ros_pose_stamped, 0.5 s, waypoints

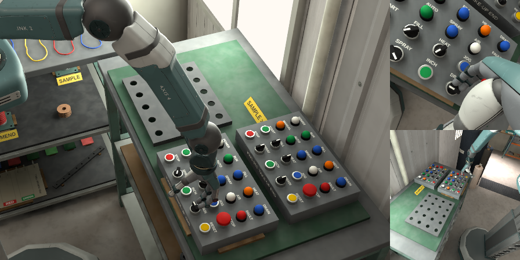R 391 -370 123, -56 23 -80, 74 -31 -60, 79, tips 15 0 125, 21 94 126, 4 94 125. Camera -113 -1072 1276, 41 56 -72, 82 -58 2
pose: {position: {x: 0.3907, y: -0.3701, z: 0.1229}, orientation: {x: -0.789, y: -0.525, z: 0.176, w: 0.266}}
gripper: {position: 0.0793}
thumb: {thumb_x: 0.0149, thumb_y: -0.0002, thumb_z: 0.1248}
index: {index_x: 0.0212, index_y: 0.0940, index_z: 0.1257}
middle: {middle_x: 0.0040, middle_y: 0.0942, middle_z: 0.1253}

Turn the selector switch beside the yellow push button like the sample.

pose: {position: {x: 0.4023, y: -0.3600, z: 0.1227}, orientation: {x: -0.922, y: -0.221, z: 0.074, w: 0.311}}
gripper: {position: 0.0795}
thumb: {thumb_x: 0.0148, thumb_y: -0.0002, thumb_z: 0.1248}
index: {index_x: 0.0211, index_y: 0.0945, index_z: 0.1255}
middle: {middle_x: 0.0040, middle_y: 0.0943, middle_z: 0.1253}
